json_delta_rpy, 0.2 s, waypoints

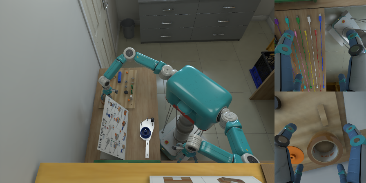R 441 -555 102, -1 0 -100, 96 -28 -1, 122, tips 0 -68 123, 67 0 124, 0 67 123, -67 0 123. L 390 234 304, 0 0 -100, 0 -100 0, 126, tips 0 73 123, 73 0 123, 0 -73 123, -73 0 123. Camera 774 310 1476, -33 -44 -83, -75 66 -5

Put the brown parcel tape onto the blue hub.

{"right": {"position": {"x": 22.2, "y": -21.8, "z": -11.4}, "rotation": {"roll": -0.3, "pitch": -0.2, "yaw": -0.4}, "thumb": {"thumb_x": 0.0, "thumb_y": 0.7, "thumb_z": 0.4}, "index": {"index_x": 0.4, "index_y": 0.0, "index_z": -0.1}, "middle": {"middle_x": 0.0, "middle_y": 0.7, "middle_z": 0.4}, "ring": {"ring_x": -0.5, "ring_y": 0.0, "ring_z": 0.6}}, "left": {"position": {"x": 0.0, "y": 0.2, "z": 0.0}, "rotation": {"roll": 0.0, "pitch": 0.0, "yaw": -0.1}}}
